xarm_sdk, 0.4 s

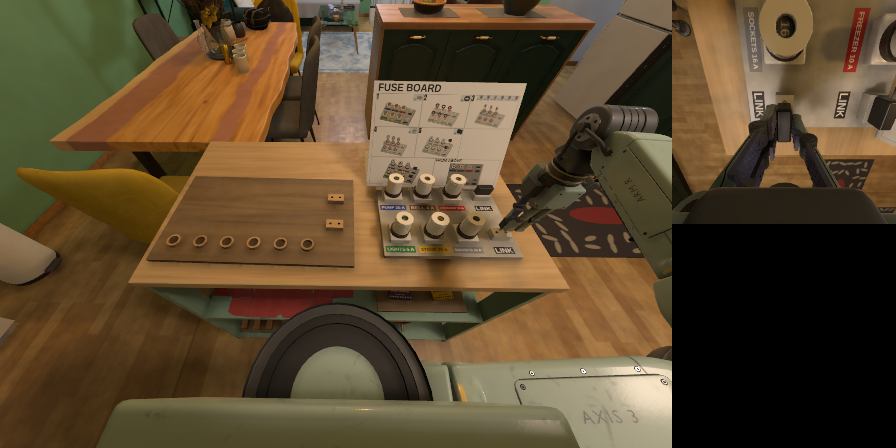R 577 -436 89, 0 0 -100, 100 0 0, 17. Base. Head 1 53. Camera 230 1 537, 60 1 -80, 1 -100 0
arm.set_servo_cartesian([577.4, -436.3, 89.1, 179.8, 0.2, 89.8])
arm.set_gripper_position(119)
base.move(0.0, 0.0, 0.0)
head.move(0.8, 53.4)

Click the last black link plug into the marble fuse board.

arm.set_servo_cartesian([579.3, -435.5, 82.7, 179.8, 0.2, 89.8])
arm.set_gripper_position(0)
base.move(-0.1, -0.1, 0.0)
